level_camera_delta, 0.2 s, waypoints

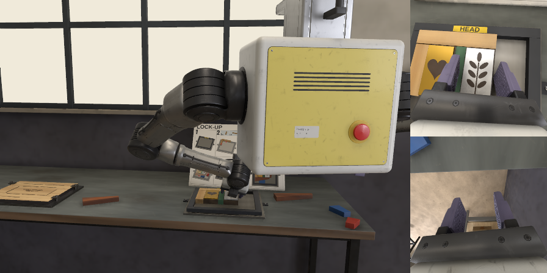R 587 314 1189, -10 99 0, -4 0 100, 49. L 108 390 1165, -6 61 79, 97 23 -10, 59. Base. Camera 1288, 0 15 99, 100 -1 0

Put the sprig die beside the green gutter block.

R499500500 L506483499500499500490 B500500499
